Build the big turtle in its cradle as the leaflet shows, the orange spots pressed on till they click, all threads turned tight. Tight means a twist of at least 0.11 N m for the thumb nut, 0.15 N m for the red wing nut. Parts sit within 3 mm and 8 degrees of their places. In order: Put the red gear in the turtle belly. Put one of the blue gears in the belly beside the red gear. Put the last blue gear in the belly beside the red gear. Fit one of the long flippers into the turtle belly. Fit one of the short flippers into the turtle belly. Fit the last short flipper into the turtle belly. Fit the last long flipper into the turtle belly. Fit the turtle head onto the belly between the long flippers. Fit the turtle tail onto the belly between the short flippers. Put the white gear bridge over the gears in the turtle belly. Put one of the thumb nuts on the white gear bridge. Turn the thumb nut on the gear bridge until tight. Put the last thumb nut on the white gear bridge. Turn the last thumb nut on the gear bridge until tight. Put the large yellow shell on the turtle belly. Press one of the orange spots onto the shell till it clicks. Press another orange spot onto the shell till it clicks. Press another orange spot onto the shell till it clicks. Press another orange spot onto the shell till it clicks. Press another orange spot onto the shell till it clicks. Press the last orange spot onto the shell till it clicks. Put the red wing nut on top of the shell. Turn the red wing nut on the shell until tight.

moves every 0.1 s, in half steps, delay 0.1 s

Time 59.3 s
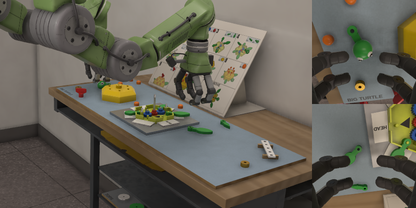C519 R531615583500600500463500593036t519474631i518526631m482525631r482475630e478572531 L452627671501600500541500409041t518528630i518471631m482472630r482529631e409570607

R548536464500590500500
R540546468500580500500
R526546480501554498500
R511538491501526498500
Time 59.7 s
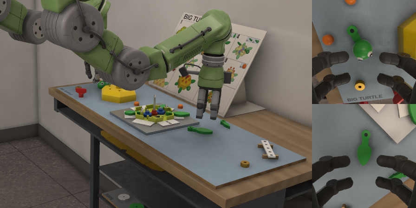C519 R541623576499600500525501597036t519474631i518526631m482525631r482475630e483577529 L452627671501600500541500409041t518528630i518471631m482472630r482529631e409570606

R502522494
R499506498501502498500
hold
hold
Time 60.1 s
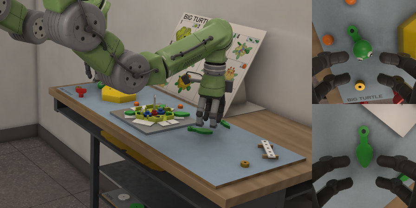C519 R542627576500600500532500595036t519474631i518526631m482525631r482475630e483579528 L452627671501600500541500409041t518528630i518471631m482472630r482529631e409570606

R498510499
R498520501
R498526501
R498526499
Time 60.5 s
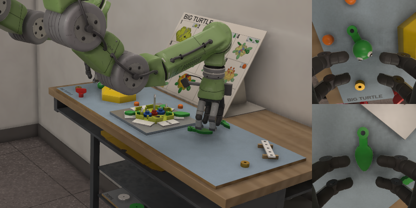C519 R542630576500600500531500595036t519474631i518526631m482525631r482475630e482579528 L452627671501600500541500409041t518528630i518471631m482472630r482529631e409570607

R499520498
R499512498
R499506498
hold
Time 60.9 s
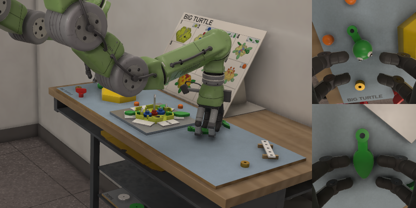C519 R542635576500600500531500595035t519474631i518525630m482525630r482475630e482580528 L452627671501600500541500409041t518528630i518471631m482472630r482529631e409570607

R499500498500498500500t500501500
hold
Rt499501500m500501500
Rt499503500i500497500m500498500r500502500
Rt500505500i500495500m500495500r500505500
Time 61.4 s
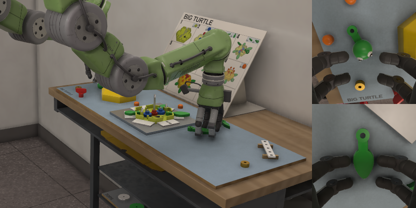C519 R542635576500600500531500595035t518475631i518526630m482525630r482475630e482580528 L452627671501600500541500409041t518528630i518471631m482472630r482529631e409570607

hold
Rt500503500i500495500m500495500r500505500
Rt500497500i500500501m500495500r500505500
hold
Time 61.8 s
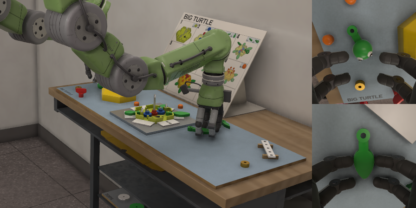C519 R542635576500600500531500595027t519479631i518522630m482520630r482480630e482580528 L452627671501600500541500409041t518528630i518471631m482472630r482529631e409570607

Rt500502498i500495498m500496498r500504498
Rt500508497i500488495m500491495r500509495
Rt500512495i500484492m500487493r500513493
Rt500510496i500485493
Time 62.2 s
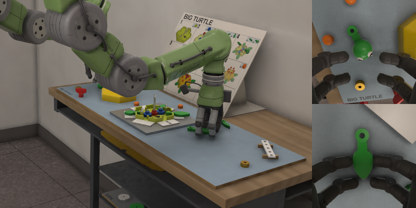C519 R542635576500600500531500595025t518479630i518520630m482515629r482485628e482580528 L452627671501600500541500409041t518528630i518471631m482472630r482529631e409570607

Rt500511496i500485494r500507498
Rm500496500
Rt500510496m500497500r500502500
Rt500508496i500487494m500499500r500500501
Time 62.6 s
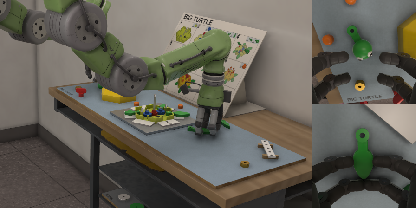C519 R542635576500600500531500595023t518480630i518519630m482507626r482494625e482580528 L452627671501600500541500409041t518528630i518471631m482472630r482529631e409570607

R498498499t500506497i500489496m500502501r500498501
R498482499500498500500t500505498i500492497m500504502r500496502
R496464501500490500500t500504499i500494498m500505503r500495503
R486454506500458500500t500503499i500495498m500505503r500495503
R476454512500426500500m500504502r500495502
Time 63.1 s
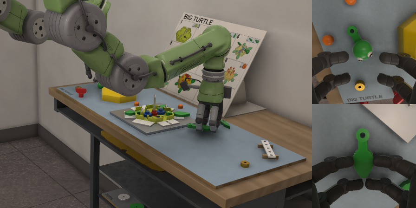C519 R541631576500600500527500596024t519480631i518520631m482510628r482490627e482580528 L452627671501600500541500409041t518528630i518471631m482472630r482529631e409570607

R468466516500408500500t500502499i500496499m500503501
R464482517500402500500
R460490516499398502500t500504498i500494497m500500499r500501499
R458490515498398501500t500506497i500491496m500497498r500504498
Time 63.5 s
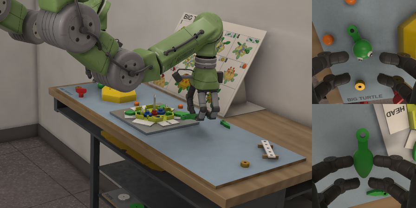C519 R535624580501600500464500593025t519479631i518520631m482514629r482486629e479578528 L452627671501600500541500409041t518528630i518471631m482472630r482529631e409570607

R455492512498398499500t500507497i500489495m500495498r500505498
R454492510500400500500t500507497i500488495m500494498r500506498
R452490507500398500500t500507497m500496498r500504498
R451490505500398500500i500489495m500498499r500502499
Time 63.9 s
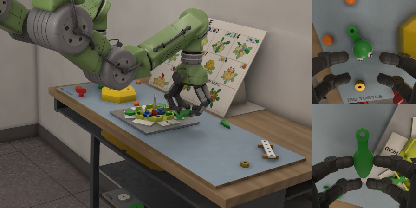C519 R525622583501600500409501542024t519480631i518519631m482510628r482490628e474576528 L452627671501600500541500409041t518528630i518471631m482472630r482529631e409570607

R452492501499400502500t500506497i500491496m500501500r500499500
R452492499499400502500t500505498i500492497m500503502r500497502
R454492495499398502500t500504498i500494498m500504502r500496502
R454492493500398500500i500495498m500504502r500496502
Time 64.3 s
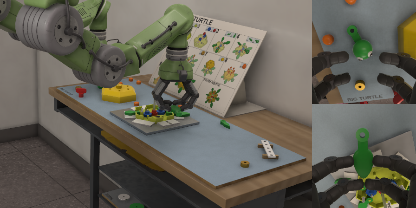C519 R514620584501600500409501458024t519479631i518519631m482509627r482490628e467574524 L452627671501600500541500409041t518528630i518471631m482472630r482529631e409570607

R455492491500398500500t500503498m500504501r500496501
R458492488500398500500i500496498m500503501r500497501
R462492487499400502500i500495498m500501501r500499501
R464492488498400501500t500505498i500492497m500498499r500502499
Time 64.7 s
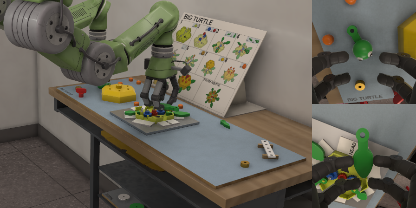C519 R504618582501600500464501407025t519479631i518520631m482513629r482486629e462572519 L452627671501600500541500409041t518528630i518471631m482472630r482529631e410570607

R466492486500398500500t500507497i500489495m500495497r500505497
R469492485500398500500m500495497r500505497
R473498486500400500500i500489495
R474506489499400502500m500499500r500501500
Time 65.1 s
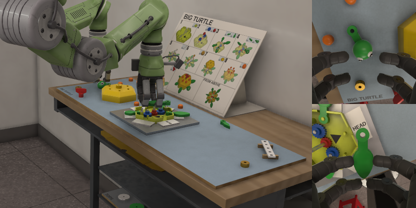C519 R498617580501600500530500405024t519480630i518520631m482510627r482490627e458569515 L452627671501600500541500409041t518528630i518471631m482472630r482529631e410570607

R477522492499404502500
R483536493500414500500t500506498i500491496m500501501r500499501
R489542495500444500500t500505498i500492497m500502501r500498501
R495538496500474500500t500504498i500493497m500503501r500497501
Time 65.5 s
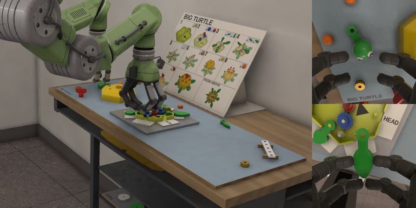C519 R493622579500600500586500448024t519480631i518519631m482509627r482491627e456568512 L452627671501600500541500409041t518528630i518471631m482472630r482529631e410570607

R499522498i500494497m500503501r500497501
R499506498i500494498m500503502r500497502
Rt500504498
Ri500492497m500499500r500501500
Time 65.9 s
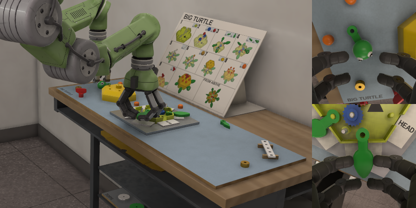C519 R493627578500600500591500459024t519479631i518520631m482512628r482488628e456570511 L452627671501600500541500409041t518528630i518471631m482472630r482529631e410570607

Rt500505498i500491496 L499500498500498500500
R498500499500504500500m500498499r500502499 L501510498499484502500
R498502499500506500500 L501520498500470500500
R498506499 L501526498500474500500
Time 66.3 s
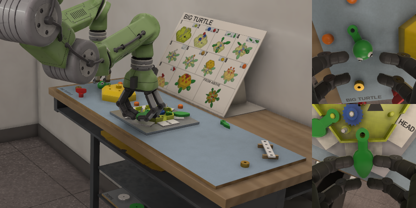C519 R492627578500600500590500457024t519479631i518519631m482511628r482489628e456570511 L452628671500600500549500413041t518528630i518471631m482472630r482529631e410571607

R498510499 L500526500500486500500
R498512499 L499520498
R501512498 L499512498
R501510498 L499506498
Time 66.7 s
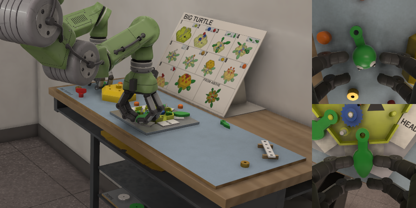C519 R492629579500600500590500456024t519479631i518519631m482511628r482489628e456571511 L452633671500600500557500418041t518528630i518471631m482472630r482529631e410572607

R499506498
R499504498
hold
Re499484498
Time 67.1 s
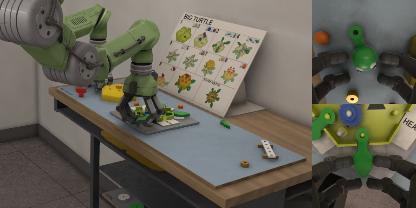C519 R492631579500600500590500456024t519479631i518519631m482511628r482489628e456571511 L452634671500600500557500418041t518528630i518471631m482472630r482529631e410573607

hold
hold
Rt500504499i500494498 Lt500497500i500503500m500502500r500497500
R501496498t500501499i500498499 Lt500492500i500508500m500508500r500492500
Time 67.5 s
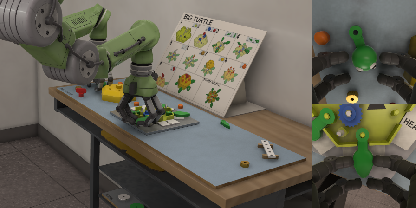C519 R492631579500600500590500456024t519479631i518519631m482511628r482489628e455570511 L452634671500600500557500418041t518528630i518471631m482472630r482529631e410573607

R500494500t500499500i500501500m500501500r500499500 Lt500499500i500502500m500501500r500498500
R498492499t500499500i500501500m500502500r500498500 Lt500498499i500505498m500505498r500495498
R501480498500502500500t500498500i500502500m500503500r500497500 Lt500504500i500500499m500503500r500497500
R503464497500512500500t500498499i500502499m500503500r500497500 Li500500501r500495500
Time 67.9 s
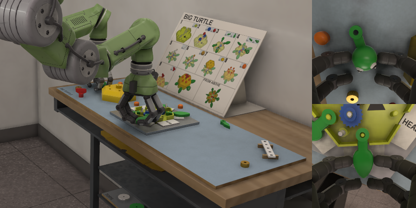C519 R492630579500600499590500456027t519478631i518521631m482512628r482488628e456570511 L452634671500600500557500418032t518525630i518476630m482477629r482523630e410573607

R515458498500544500500t500494501i500505500m500508501r500492501 Li500499501m500504501r500496501
R527460499500576500500t500497500i500504500m500510502r500490502 Lt500497500i500501500m500501500r500499500
R537474500500594500500t500499500i500502500 Lt500493498i500508497m500506497r500495497
R541488501500600500500t500502499m500506501 Lt500493500i500505500m500502500r500499500
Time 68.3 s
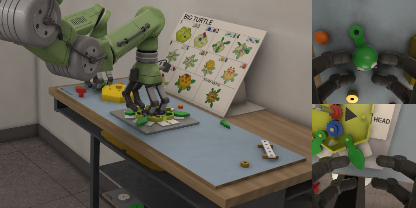C519 R497621579500600500565500424036t519473631i518525631m482520629r482480630e457568513 L452634671500600500557500418033t518526630i518476630m482480630r482520630e410573607

R543494504500602500500r500497501 Lt500499500i500500501m500500501
R545496504501602498500 Lt500497499i500504498m500503499r500497499
R549498503501600498500 Lt500494497i500510495m500508496r500491496
R551498504500600500500 L499496498t500492496i500513493m500511494r500489494
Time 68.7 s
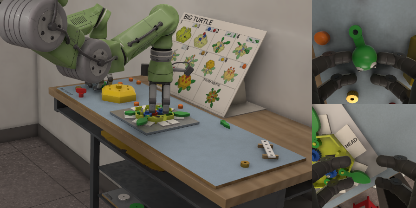C519 R507620580500600500493500400034t519475631i518525631m482524630r482476631e461570517 L452634671500600500557500418030t518523630i518477630m482483629r482517629e410573607

R555498503500602500500 L501480498i500512495m500508497
R558496502501602498500 L504462495500498500500t500490496i500514495m500506498r500494498
R560496500501600498500 L513442475500492500500t500490497m500503500r500497500
R561496496500602500500 L528430452500482500500t500491497i500512496m500501501r500499502
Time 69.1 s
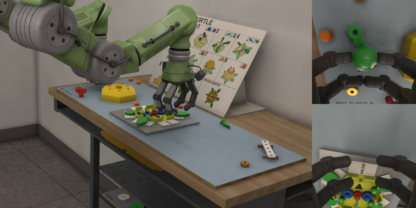C519 R519620581500600500425500433034t519475630i518525631m482524630r482476631e468572523 L453629670500600500558500419028t518522630i518478630m482493625r482507625e410572607

R562496493500602500500 L548438426500472500500t500493498i500510497m500498502r500502502
R565498491501602498500 L561456407500466500500t500495498i500508498m500496503r500504503
R565498489501600498500 L565470400498462501500t500496498i500506498m500495502r500505502
R564496487501600498500 L567474401498460501500t500497498i500505498m500495502r500505502
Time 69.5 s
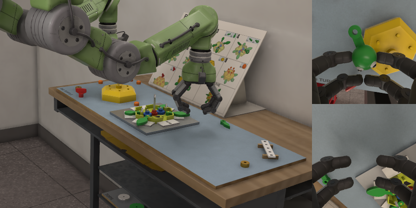C519 R533620579500600500400500505034t519475631i518525631m482524630r482476631e477573527 L464617654501600501574500433028t518522631i518478631m482491628r482509627e410569600

R563496484501602498500 L567476401498460499500t500497499m500496502r500504502
R561498482501602498500 L566478398498462499500t500497499i500504499m500496502r500504502
R558496479501602498500 L566478398498462499500m500497501
R556496476501602498500 L568476399498460499500t500497499i500503499
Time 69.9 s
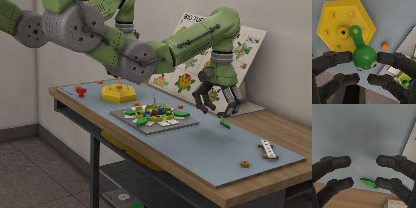C519 R548620576500600500432500573034t519475631i518525631m482524630r482476631e486572530 L479612632500600501590500457029t518523631i518477631m482486630r482514630e413570595

R555496474501600498500 L569476401498460499500
R553496473500602500500 L569480401498462499500i500505498m500501499r500500499e544486485
R549496474500602500500e522494502 L567480402499462498500t500496498i500507497m500503499r500498499e547482482
R544498475501600498500e530486498 L567482402499462498500t500495497i500509496m500504498r500497498e551482481
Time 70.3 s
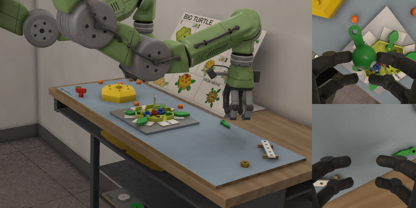C519 R560619570500600500502500600034t519475631i518525631m482524630r482476631e494571530 L494608611500600501599501486029t518523631i518477631m482485630r482515630e421568591

R542496476501602498500 L567486402498460499500t500494497i500509496m500504498r500496498
R540496476501602498500 L567492402498460499500
R537496479501602498500 L566508406499462498500
R535496481500598500500 L559528417499466498500t500495498i500508497r500499500
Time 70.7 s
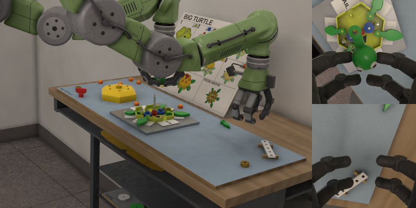C519 R569619565500600500571500570034t519475631i518525631m482524630r482476631e501568530 L508606589499600501599501516028t518522631i518478630m482489628r482511628e433565586

R525496486500574500500 L535566450499480498500
R512496493501546498500 L512592480499492498500i500507498m500499501r500501501
R502496499501522498500 L499582498t500496498m500498501
L495552503t500497499i500505499m500497502r500503502
